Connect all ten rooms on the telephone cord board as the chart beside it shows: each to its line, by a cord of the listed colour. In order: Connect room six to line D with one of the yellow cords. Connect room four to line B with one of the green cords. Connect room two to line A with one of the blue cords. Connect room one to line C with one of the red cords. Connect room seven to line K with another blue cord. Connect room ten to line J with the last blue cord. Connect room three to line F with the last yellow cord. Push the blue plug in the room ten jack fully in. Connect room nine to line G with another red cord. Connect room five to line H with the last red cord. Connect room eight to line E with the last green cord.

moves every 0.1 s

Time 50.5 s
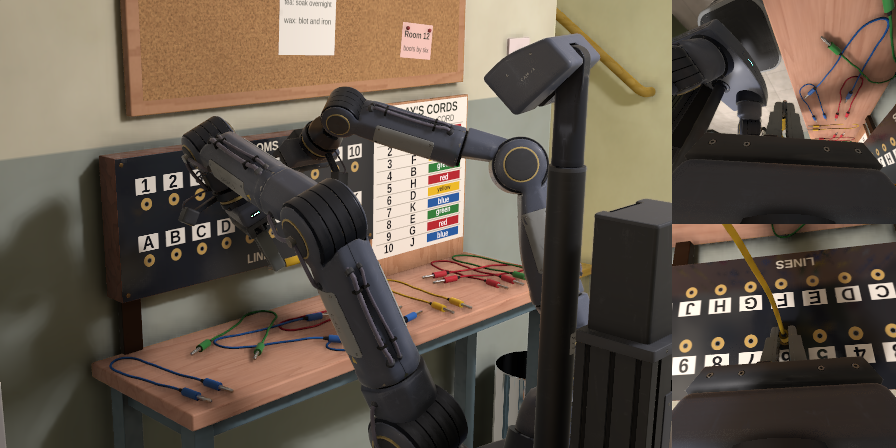C514 R473590693448566554428500431012e578572649 L477610625543589517463500593005e496573553

R491500511
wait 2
R492500510
hold
R492500509
R497500505501500501500
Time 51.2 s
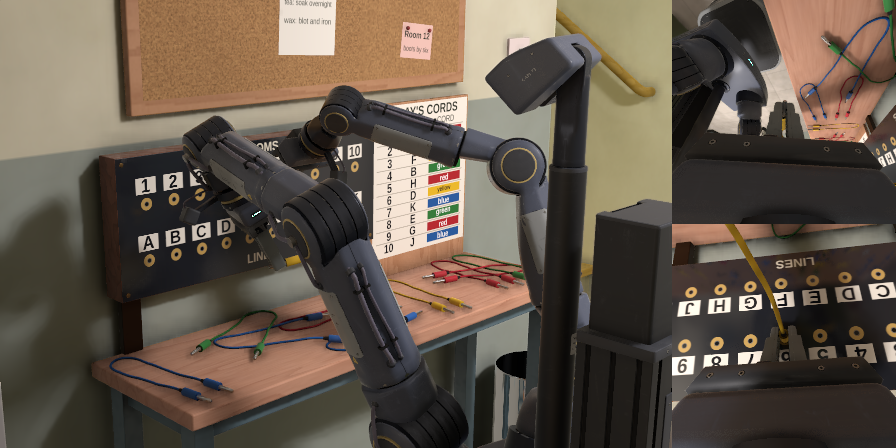C514 R473590693449567553428500431012e577573650 L477609625543589517463500593005e496573553

R501500500500500500514
R502499499
hold
hold
hold
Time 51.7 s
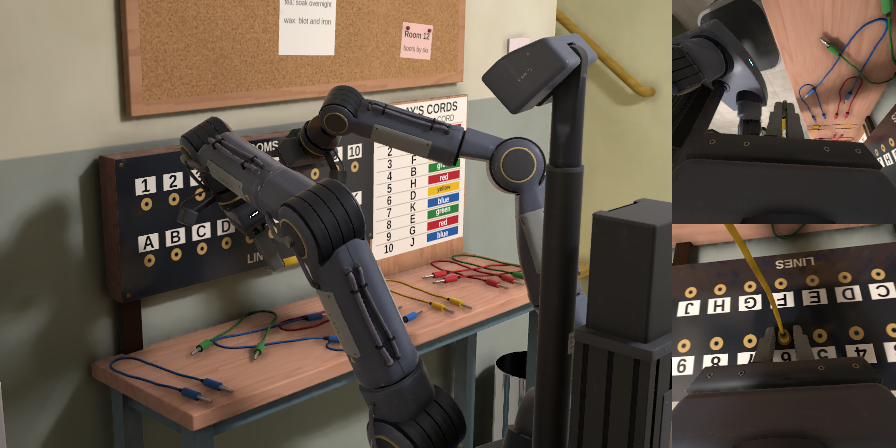C514 R473590693449567553428500431026e577572650 L476610625543589516463501593005e496573553

hold
R502499498
R507497493
R514495487
R522492478500497500500
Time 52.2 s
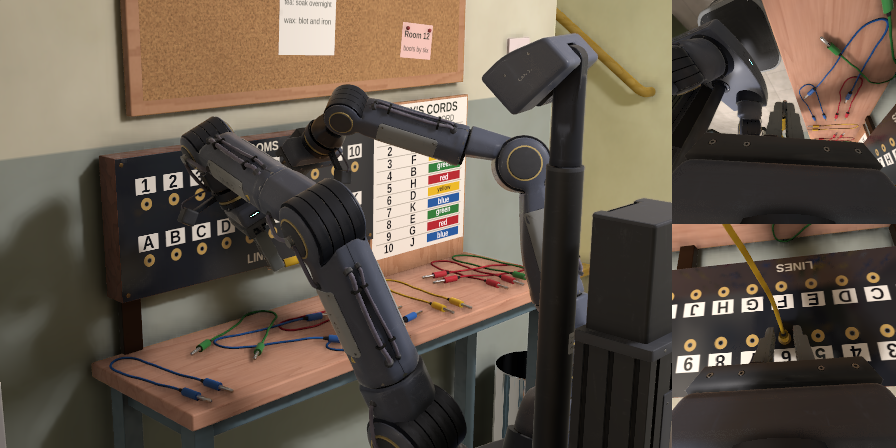C514 R476589690449567554428500431026e581571649 L477610625543589516463500593005e496573553

R527492472500494500500
R528492469500489500500
R525495468500485499507
R520500469499483498500
R514504470499482498500
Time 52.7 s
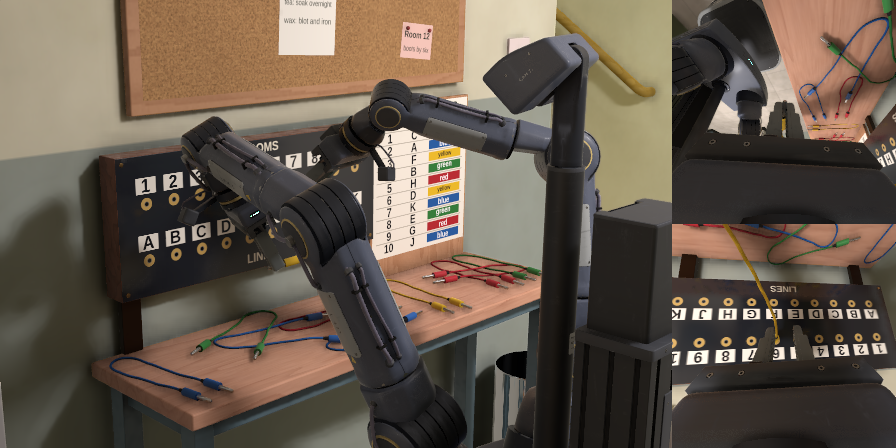C514 R489586673439568541445501417031e600568648 L477610625543589517463500593005e496573553

R511508471500482498500
R509510472500483497500
R508511472499483496500
R507511472499483497500
R508512472499483497500
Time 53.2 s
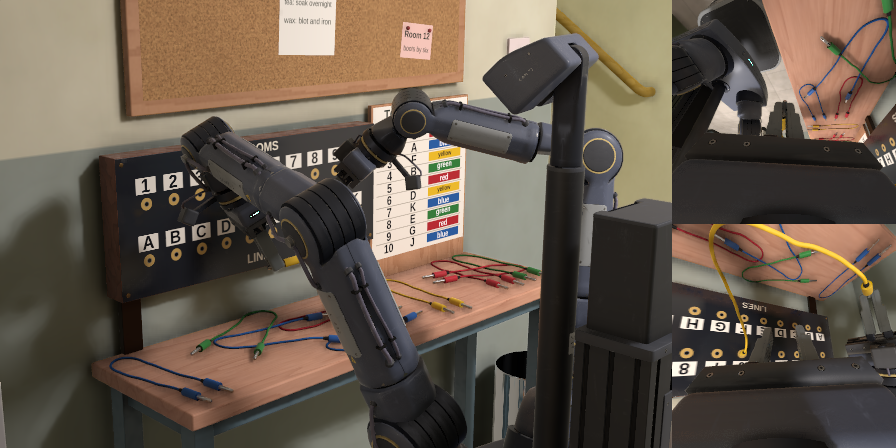C514 R493592658432571519476502403033e609569649 L477610625543589516463500593005e496573553

R508512473499483497500
R507512472500482497500
R507511473500482497500
R506511472499482496500
R503511473499483496500
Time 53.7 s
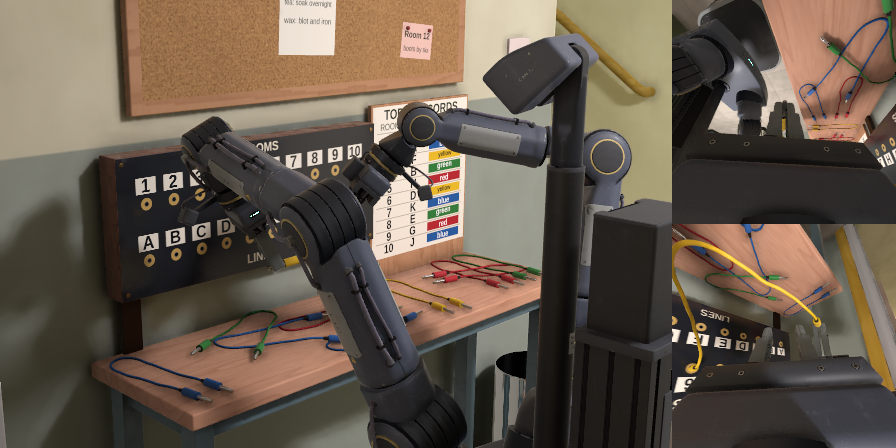C514 R497599643435575495509502400033e612569650 L477610625543589516463500593005e496573553

R497510475500483497500
R493508477500483497500
R491506481500486497500
R492504487499490498500
R496501493
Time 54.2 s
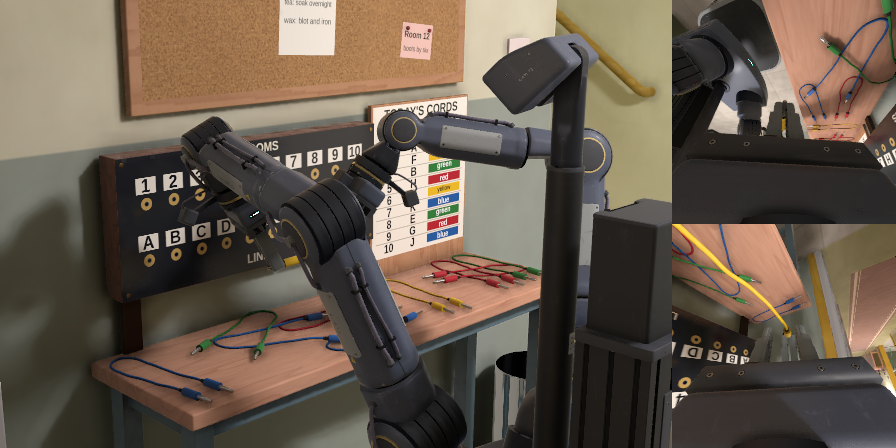C514 R493603632443579478536500407033e603569651 L477610625543589516463500593005e496573553

R500499498500499500500
hold
R501500500
R499501500
R493505497
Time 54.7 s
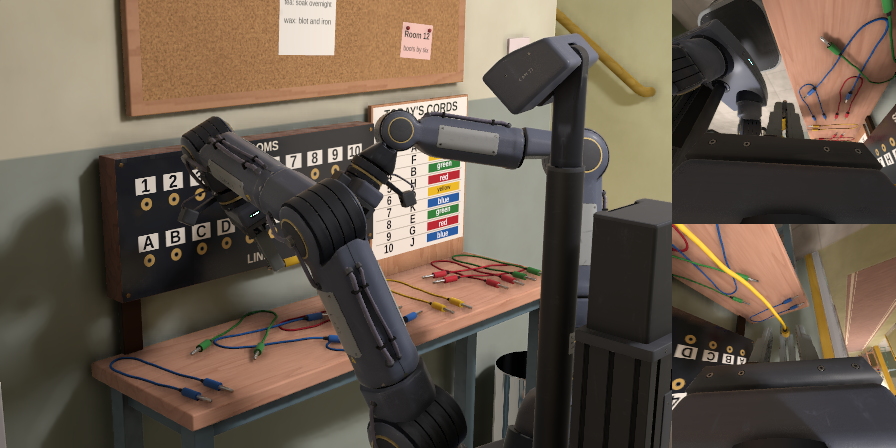C514 R492603631443579477537500407033e603569651 L477610625543589516463500593005e496573553

R485509494
R481512492
R483511492
R490507495
hold
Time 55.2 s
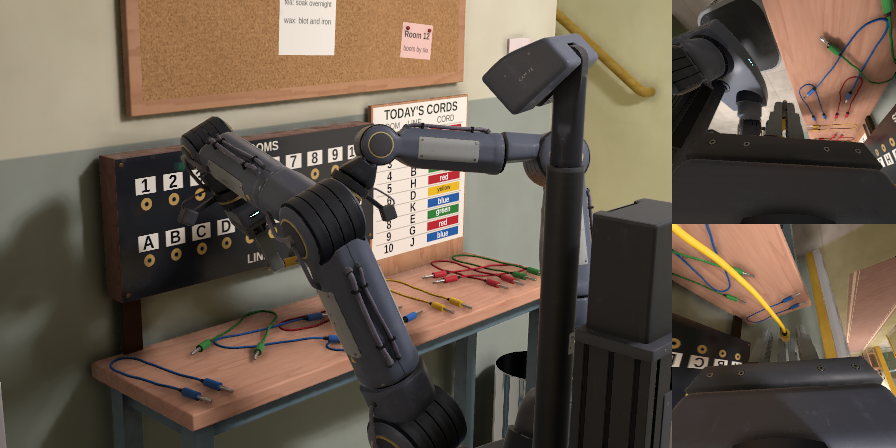C514 R484609628443579477537500407033e595570651 L477610625543589516463500593005e496573553

hold
R501499499500500500467
R501499499
hold
hold
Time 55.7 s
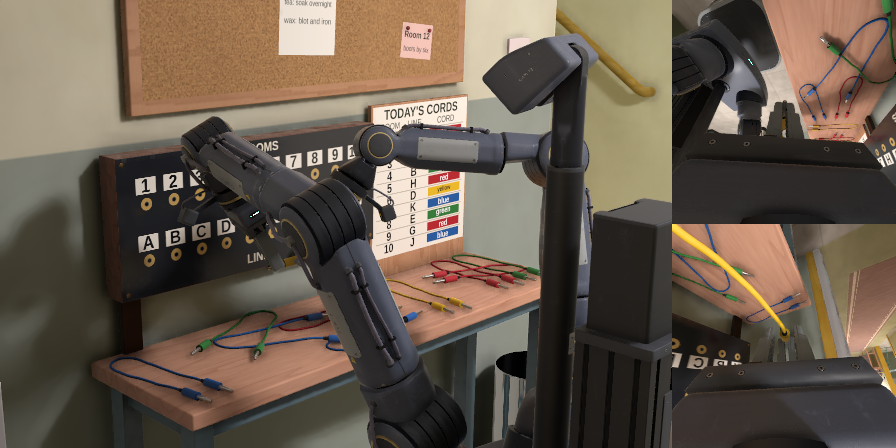C514 R484609628443579477537500407019e594570651 L477610625543589517463500593005e496573553

hold
hold
L501499499500500500520
hold
hold
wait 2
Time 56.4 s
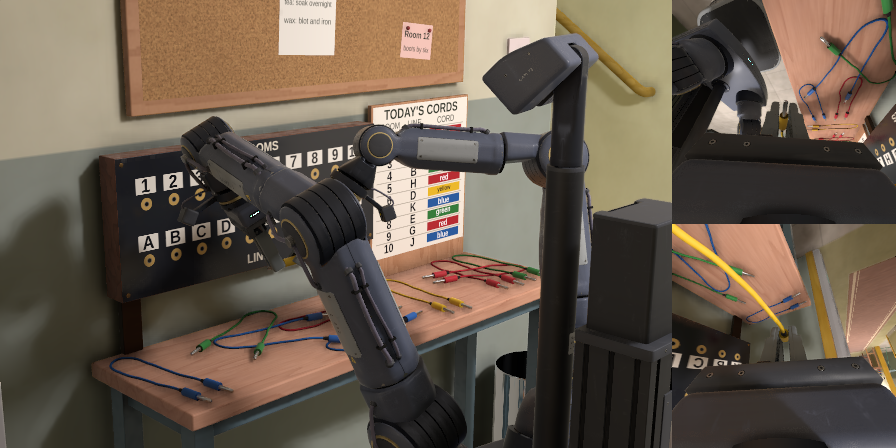C514 R484609628443579477537500407012e594570651 L477610625543589517463500593020e496573553

hold
L501498499
R501498501500504501500 L496493494
R502498502500508502500 L490488488500499501500
R502497502501512503500 L488490483499494501500
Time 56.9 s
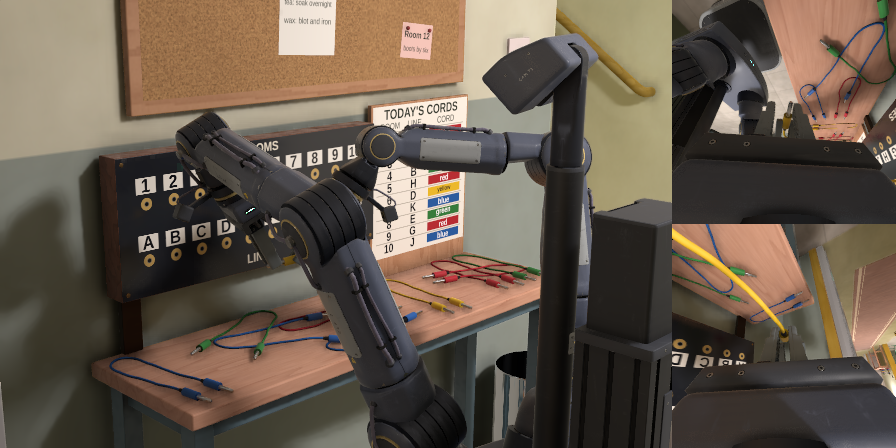C514 R484608628441578481531500405012e596569650 L474607622542589517463500593025e496573552

R502497503501515504500 L488495481499489501500
R502496504501517504500 L490501481498485502500
R503497505500517504500 L493505482497483502500
R503497505500517504500 L494507482498483502500
R503497505501518504500 L494507482498482502500
